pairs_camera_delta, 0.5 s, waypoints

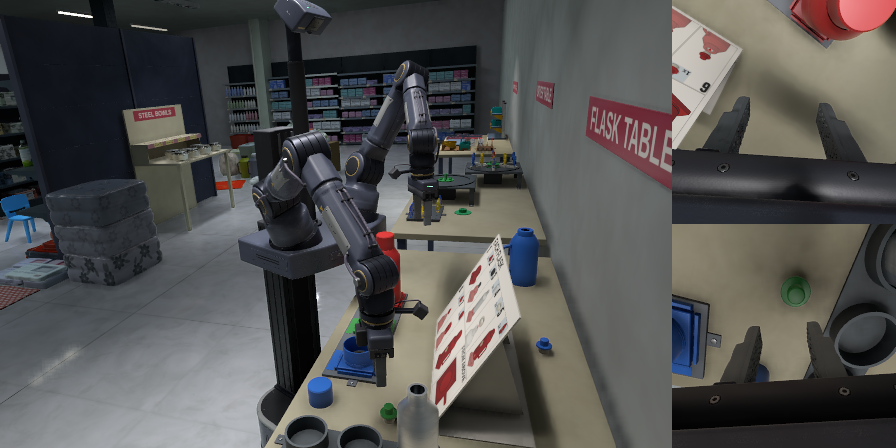R 91 311 924, 6 95 31, 4 31 -95, 40. L 254 -17 1305, 7 95 30, -22 -28 94, 60. Base. Camera 690, -6 -95 -30

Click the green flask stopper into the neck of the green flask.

R: position x=+18 y=+31 z=-4 rotation rx=-0.5 ry=+1.4 rz=+0.4 | L: position x=+98 y=-40 z=+64 rotation rx=-2.4 ry=-46.5 rz=-14.8 | base forward=+0 left=+0 turn_left=+0.0
